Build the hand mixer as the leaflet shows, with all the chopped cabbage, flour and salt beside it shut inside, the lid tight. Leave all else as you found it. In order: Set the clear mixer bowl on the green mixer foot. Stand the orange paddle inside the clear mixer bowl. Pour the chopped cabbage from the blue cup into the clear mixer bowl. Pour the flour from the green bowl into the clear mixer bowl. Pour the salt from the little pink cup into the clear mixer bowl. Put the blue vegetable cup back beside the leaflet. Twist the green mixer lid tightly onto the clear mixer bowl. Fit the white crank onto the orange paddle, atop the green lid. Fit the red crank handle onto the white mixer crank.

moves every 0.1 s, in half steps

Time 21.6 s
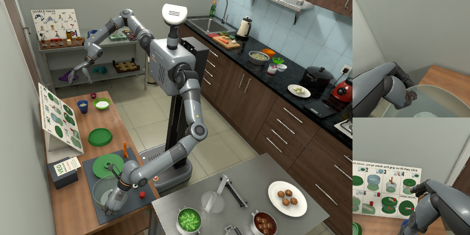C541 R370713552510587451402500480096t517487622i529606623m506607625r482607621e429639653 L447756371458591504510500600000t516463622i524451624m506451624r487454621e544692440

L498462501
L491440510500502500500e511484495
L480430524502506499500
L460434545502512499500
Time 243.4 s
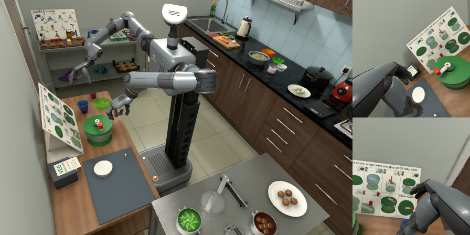C541 R370713553510587452402500480090t517493624i528600625m506600625r487540566e430643654 L446701469501600499590500544061t516492623i527415625m506415624r487460567e540618439

done
